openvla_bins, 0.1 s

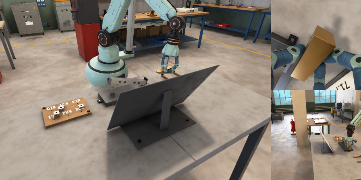R 175 -111 994, -14 89 44, 49 44 -75, 22, tips 0 -26 147, 11 12 142, -8 12 142. Base. Camera 1400, 0 -86 -50

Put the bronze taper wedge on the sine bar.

111 129 124 127 126 130 12 128 128 128 129 127 128 127 127 129 128 128 128
